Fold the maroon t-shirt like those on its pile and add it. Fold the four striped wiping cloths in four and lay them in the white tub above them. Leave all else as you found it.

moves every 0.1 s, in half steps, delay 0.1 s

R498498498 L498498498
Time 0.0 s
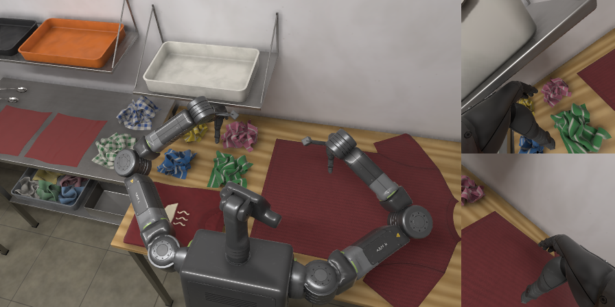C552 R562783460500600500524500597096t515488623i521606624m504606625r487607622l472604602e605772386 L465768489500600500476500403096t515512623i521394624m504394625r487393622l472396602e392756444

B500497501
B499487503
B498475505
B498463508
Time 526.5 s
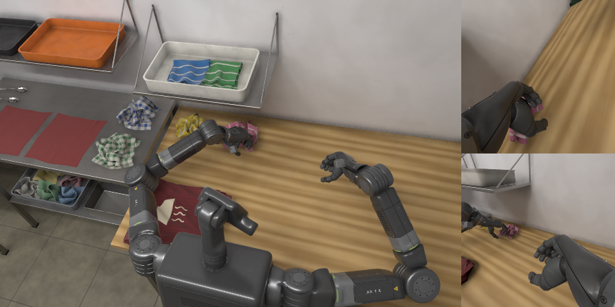C552 R550765431444582516518493598032t515523624i521570625m504570625r487570622l472573609e599779346 L484808499506600505419508442033t515477625i521429625m504429625r487429622l473427609e394784449

L529504570502520502500
L525504560504520502500
L519504544504518502500
L510508524504512500500
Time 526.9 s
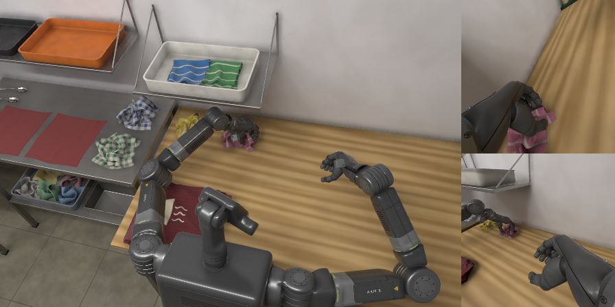C552 R550765431444582515518494598032t515523624i521570625m504570625r487570622l472573609e599780346 L489809511505600506412507453033t515477625i521429625m504429625r487429622l473427610e406782451

L504512510502506500500
L500518502
L500522500
L500528500
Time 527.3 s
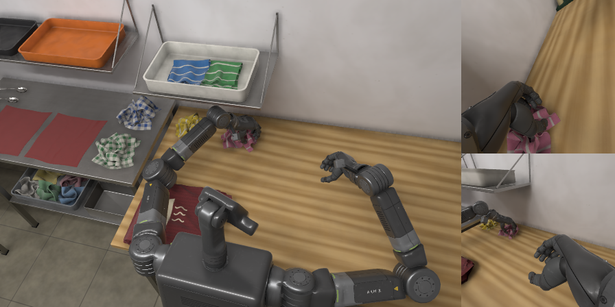C552 R550765431444582515518494598032t515523624i521570625m504570625r487570622l472573609e599779346 L490813512505600506411507455033t515477625i521429625m504429625r487429622l473427609e408784451

L500530500
L498526500
L498520498
hold
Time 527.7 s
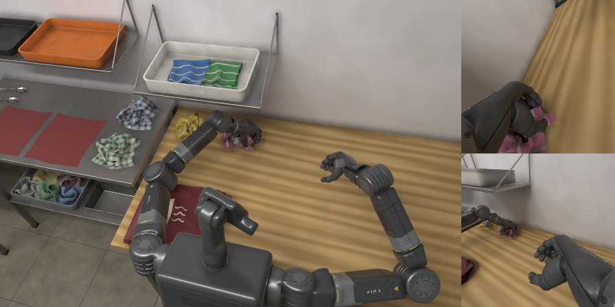C552 R550765431444582515518494598032t515523624i521570625m504570625r487570622l472573609e599780346 L490819513505600506411507455033t515477625i521429625m504429625r487429622l473427610e408787451

L498502498
hold
Lt500498500r500502500l500502500
Lt500493499i500502500m500501500
Lt500498500i500501500m500502500
Lt500496499i500501500m500501500r500504500l500504500
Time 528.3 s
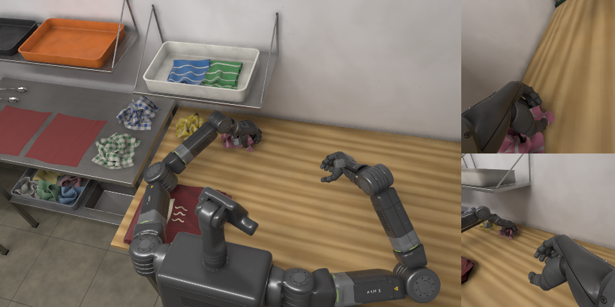C552 R550765431444582515518494598032t515523624i521570625m504570625r487570622l472573609e599780346 L491819513505600506411507455029t515473624i521430625m504430625r487430622l473429610e408787450

Lt501492498i500504499m500502499r500504500l500504500
Lt500499500i500504500m500504500r500503500l500503500
hold
Lt500500501i501500500m500500501r500502500l500502500
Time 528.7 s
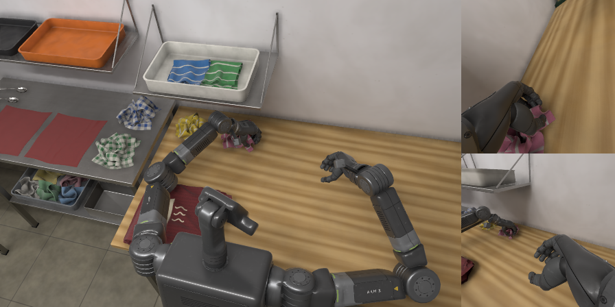C552 R550765431444582515518494598032t515523624i521570625m504570625r487570622l472573609e599780346 L491819513505600506411507455021t515469623i521433625m504433625r487434622l472432610e408787450

Lt501489497i500505499m500502499r500503500l500503500
Lt502482495i500508498m500503499
Lt501483494i499509498m500505498r500502500
Lt501488496i500507498m500504499r500502500l500502500
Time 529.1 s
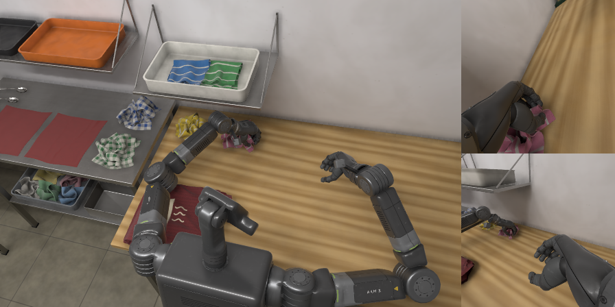C552 R550765431444582515518494598032t515523624i521570625m504570625r487570622l472573609e599780346 L491819513505600506411507455006t517458621i521439624m504436624r487437622l472435610e408787450

Lm500504499r500503500l500503500
Lt501494498i500505499
Lt501493498i500506499r500502500
Lm500502500r500502500l500502500
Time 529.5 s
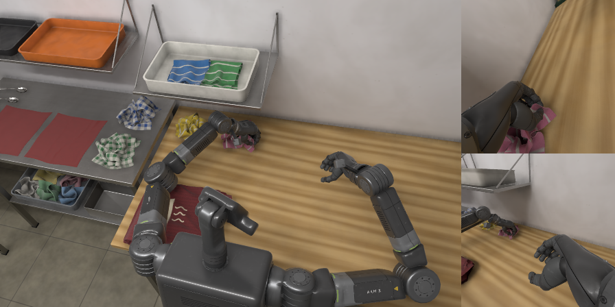C552 R550765431444582515518494598032t515523624i521570625m504570625r487570622l472573609e599780346 L491819513505600506411507455000t517454620i521440624m504439623r487440622l472438610e408787450

Lt501492497i499508498m500503500
Lr500502500l500502500
Lt501491496i499509497m500504499r500502500l500502500
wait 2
Lr500501500l500501500
Lt501490496
Li500510497
L498494494
L498484484m501503499
